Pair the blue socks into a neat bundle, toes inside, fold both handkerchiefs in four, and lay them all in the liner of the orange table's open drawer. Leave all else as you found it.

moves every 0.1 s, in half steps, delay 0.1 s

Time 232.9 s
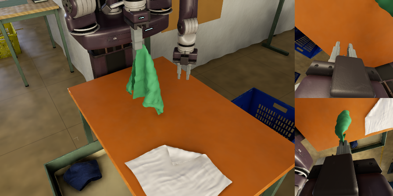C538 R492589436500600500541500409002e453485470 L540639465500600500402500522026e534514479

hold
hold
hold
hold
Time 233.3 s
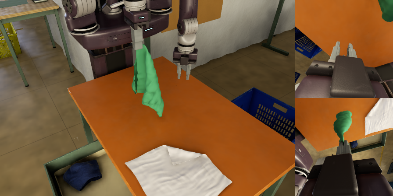C538 R493589436500600500541500409002e453485470 L540639465500600500402500522026e534514479

hold
hold
hold
hold
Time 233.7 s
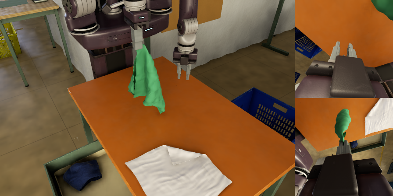C538 R493589436500600500541500409002e453485470 L540639465500600500402500522026e534514479

hold
hold
hold
hold
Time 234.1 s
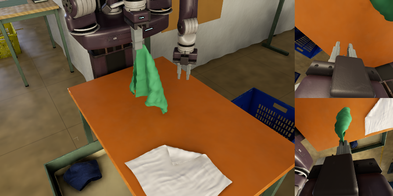C538 R493589436500600500541500409002e453485470 L540639465500600500402500522026e534514479

hold
hold
hold
hold
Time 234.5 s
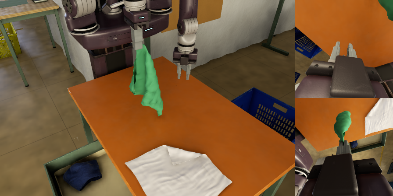C538 R493589436500600500541500409002e453485470 L540639465500600500402500522026e534514479

hold
hold
hold
hold
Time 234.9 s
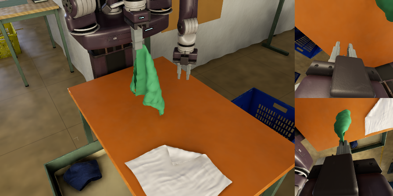C538 R493589436500600500541500409002e453485470 L540639465500600500402500522026e534514479

hold
hold
hold
hold
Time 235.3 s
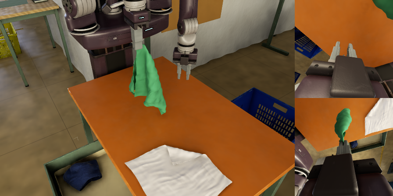C538 R493589436500600500541500409002e453485470 L540639465500600500402500522026e534514479

hold
hold
hold
hold
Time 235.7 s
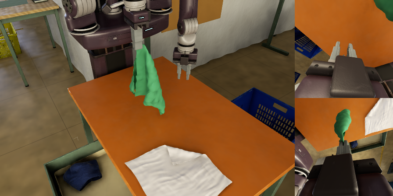C538 R493589436500600500541500409002e453485470 L540639465500600500402500522026e534514479

hold
hold
hold
hold
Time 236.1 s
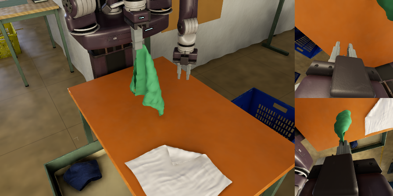C538 R493589436500600500541500409002e453485470 L540639465500600500402500522026e534514479

hold
hold
hold
hold
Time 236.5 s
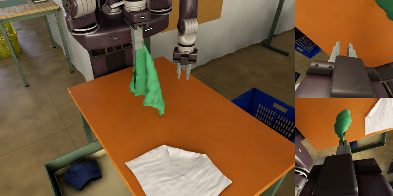C538 R493589436500600500541500409002e453485470 L540639465500600500402500522026e534514479

hold
hold
R503498503 L503498503500502500500
R518498506500494500500 L523498512499512498500
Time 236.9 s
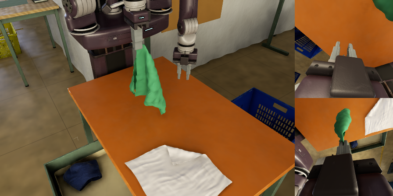C538 R493589436500600500541500409002e453485470 L540639465500600500402500522026e534514479

R536496511499490498500 L547498521499524498500e535502520
R551496514499486496500 L560500528500532500500e548502525
R558496516499484496500 L564500529500534500500e548502525
R558496516499482496500 L564498529500534500500e548502525
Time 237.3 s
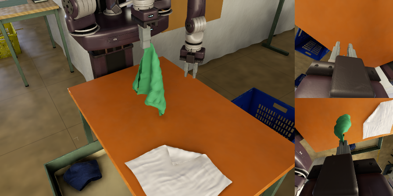C538 R503588438501600499550498413002e458487470 L551639470500600500409500542026e543514483

R555496516497482497500 L560498528500534500500e546502527
R555494516497484497500 L559498523500534500500e542502525
R557494515499484496500 L558500519500534500500e539506522
R557496515499484496500 L554502514502532499500e535508517
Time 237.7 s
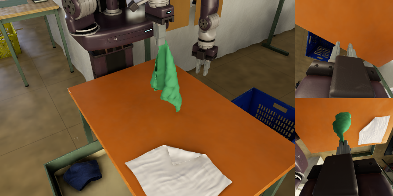C538 R513588440503600498559497419002e462489470 L563639474499600500421500561026e551514487

R557496515499482496500 L552502509500532497500e530510514
R557496515499482496500 L549504503499534498500e527512511
R554496514499484496500 L548504498499534498500e526512509
R551496514499484496500 L546504495502534499500e525514505
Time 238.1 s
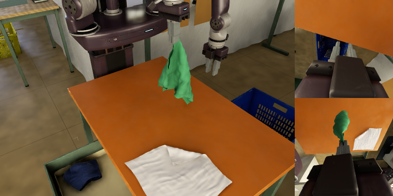C538 R526587443505600497568495427002e469492469 L574640475499600499438500578026e558517491

R546496514499486496500 L543504492502532499500e523516502
R536496511499490498500 L539504490499530498500e520516502
R525496508499492498500 L535504492499526498500e517514501
R511496504 L522500495499516498500e511510501
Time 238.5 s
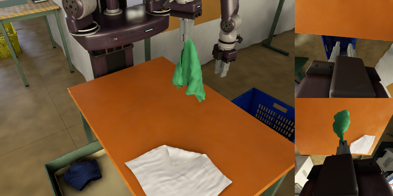C538 R536587446506600497575493434002e475495469 L583642474499600500458500591026e563520491

R501498502 Le503504500
hold
hold
hold
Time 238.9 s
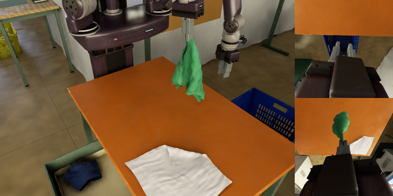C538 R537587446507600497575493435002e476495469 L585642473500600500462500592026e564521492

hold
L497500500
hold
hold
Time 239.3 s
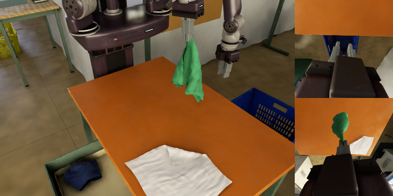C538 R537587446507600497575493435002e476495469 L585642473500600500462500592026e564521492

hold
hold
hold
hold
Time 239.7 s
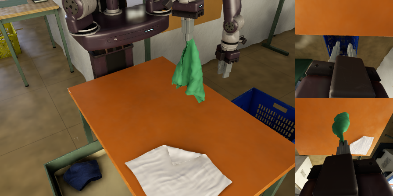C538 R537587446507600497575493435002e476495469 L585642473500600500462500592026e564521492

R476524499501500504500 L484496485500506500500
R456548498503500510500 L471496469500510500500
R442562497505500509500 L462496459500512500500
R436564496504500507500 L460496455500514500500
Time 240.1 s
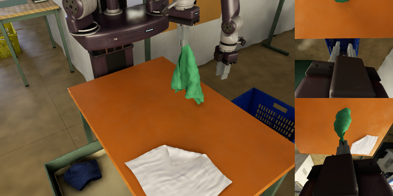C538 R531593446503600499576497435002e476496468 L582642469500600500466500594026e562521490

R435564497 L460496455500514500500
R435564497 L458494454500514500500
R436562499 L460494455500514500500
R435562500 L460496455500514500500
